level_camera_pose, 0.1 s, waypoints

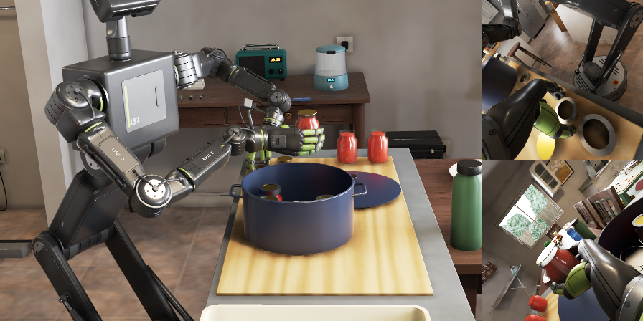R 162 608 1982, 69 8 72, 72 0 -69, 52, tips 15 13 124, 20 80 125, 4 81 125, -13 83 121, -28 84 109. L 19 810 2269, 0 100 0, 59 0 81, 66, tips 15 -6 125, 24 -87 126, 7 -87 126, -10 -40 66, -21 -39 59. Base. Camera 1634, -2 33 94, 100 5 0
R540652745569508572572500431052t500500500i500500500m500500500r500500500l500500500 L505703817500600500559500581066t500500500i500500500m500500500r500500500l500500500 B500500500

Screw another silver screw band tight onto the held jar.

R541652746569508572572500431038t502537490i500479497m500490498r501494500l501497500 L505703817500600500559500581047t500488500i500511500m500511500r500500499
